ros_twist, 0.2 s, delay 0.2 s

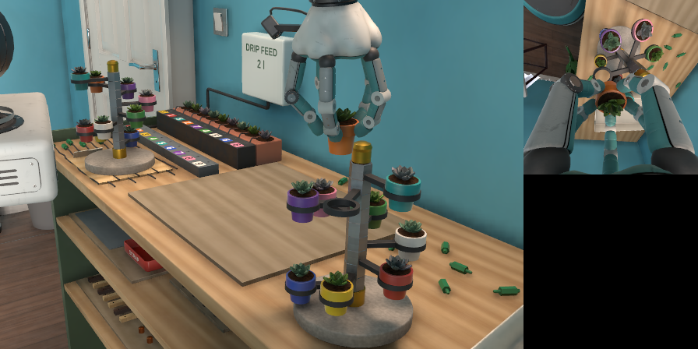R 511 -185 316, 12 3 -99, 91 -40 10, 40, tips 0 -27 146, 26 -9 146, 16 23 146, -17 23 146, -26 -9 146. Camera 159 -844 504, 33 89 -33, 94 -35 0

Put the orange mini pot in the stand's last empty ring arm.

twist: {linear: {x: -0.001, y: -0.004, z: -0.090}, angular: {x: 0.00, y: 0.00, z: 0.00}}
gripper: {position: 0.025}
thumb: {thumb_x: 0.000, thumb_y: 0.000, thumb_z: 0.000}
index: {index_x: 0.000, index_y: 0.000, index_z: 0.000}
middle: {middle_x: 0.000, middle_y: 0.000, middle_z: 0.000}
ring: {ring_x: 0.000, ring_y: 0.000, ring_z: 0.000}
little: {little_x: 0.000, little_y: 0.000, little_z: 0.000}
